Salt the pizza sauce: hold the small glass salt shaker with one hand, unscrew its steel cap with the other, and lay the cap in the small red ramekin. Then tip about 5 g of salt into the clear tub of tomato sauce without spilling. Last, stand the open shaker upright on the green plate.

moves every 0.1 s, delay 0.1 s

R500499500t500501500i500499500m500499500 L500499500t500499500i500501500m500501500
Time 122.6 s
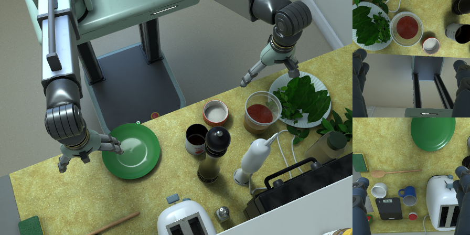C568 R446736315500600500592500538126t500425646i512574647m488574647e439685338 L563736375500600500408500462126t500575645i512426647m488426647e550685394

R503501499500502499500t500512500i500488500m500488500 L498501500499502501500t500488500i500512500m500512500
R508503498499505498500 L495503500496504502500i500512500m500512500
R518508496497512496500t500511499i500489499m500489499 L489509501492509504500t500489500i500511500m500511500
R529512493496519494500t500507499i500490499m500490499 L484514501488515506500t500493499i500511499m500511499
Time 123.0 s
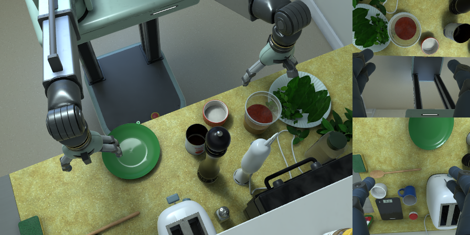C568 R448737315502600499594499534109t500436646i512562647m488562647e440685337 L562737375499600497406498465110t500564646i512437647m488437647e550686395

R538517491495524492500t500506500i500489500m500489500 L479518501485520507500t500494500i500511500m500511500
R543519489495527491500t500506500i500488500m500488500 L477520501483522508500t500494500i500511500m500511500
R544520489496528490500t500506500i500488500m500488500 L476520501481523508500t500494500i500512500m500512500
R544520489498529490500t500507500i500488500m500488500 L476521501481523509500t500493500i500512500m500512500
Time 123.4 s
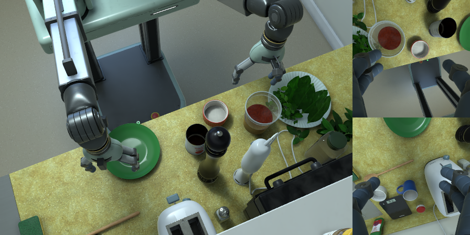C568 R461743311510599492599491505089t500444646i512550647m488550647e447690338 L554744375487597480402485491090t500557646i512449647m488449647e549693404

R544520488501529489500t500508500i500488500m500488500 L476522501480522508500t500492500i500511500m500511500
R544519488503529488500t500509500i500490500m500490500 L475522500480521508500t500491500i500505500m500505500
R544520488506529487500t500509500i500495500m500495500 L475523500479520507500t500491500i500504500m500504500
R544520488508530485500t500509500i500496500m500496500 L474523500478520506500t500491500i500502500m500502500
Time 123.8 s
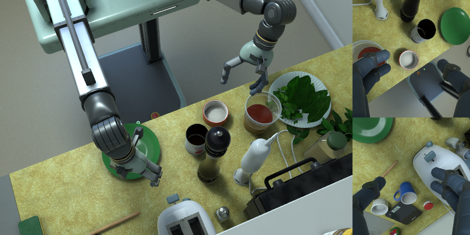C568 R478750307519597488592478469066t500453646i512537647m488537647e456698336 L545752374469587463406477523070t500547646i512460647m488460647e548705415

R543521488509530484500t500509500 L474523500477519505500t500499500i500504500m500504500
R543521489509529483500t500503500i500496500m500496500 L473524500476518504500t500487498i500513498m500513498
R543521490507528483500t500514498i500488498m500488498 L472525500475517504500t500494499i500504499m500504499
R543522492505528483500t500505499i500496499m500496499 L472525500475516504500t500483497i500509498m500509498
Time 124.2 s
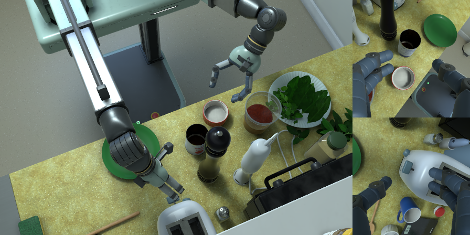C568 R495758302534593489568467435055t500461646i512533647m488533647e463706332 L535761374453572448416482551053t500538645i512468646m488468646e547720423

R543523492503528483500t500516497i500491498m500491498 L472525500474514503500t500503501i500493501m500493501
R542524493502528484500t500497501i500506501m500506501 L472525500474513503500
R542523494500528484500 L472525500473511502500
R541523495499527484500 L473525500474510502500
